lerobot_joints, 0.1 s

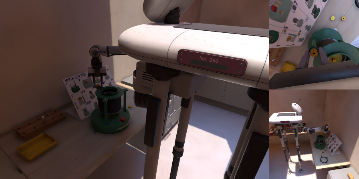R joints 72 109 -89 108 -72 85 79, 693 -133 242, 0 -1 -100, -69 -72 0, 32. Torso joints 690. Base. Camera -98 585 725, 52 -74 -44, -81 -59 3
{"j1.pos": 71.9, "j2.pos": 108.8, "j3.pos": -89.3, "j4.pos": 108.0, "j5.pos": -72.2, "j6.pos": 84.9, "j7.pos": 79.4, "grip.pos": 29, "t1.pos": 689.9, "forward.pos": 0.0, "left.pos": 0.0, "turn_left.pos": 0.0}

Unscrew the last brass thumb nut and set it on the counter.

{"j1.pos": 72.0, "j2.pos": 108.9, "j3.pos": -89.4, "j4.pos": 108.0, "j5.pos": -72.1, "j6.pos": 84.8, "j7.pos": 108.5, "grip.pos": 29, "t1.pos": 690.0, "forward.pos": 0.1, "left.pos": 0.0, "turn_left.pos": 0.0}
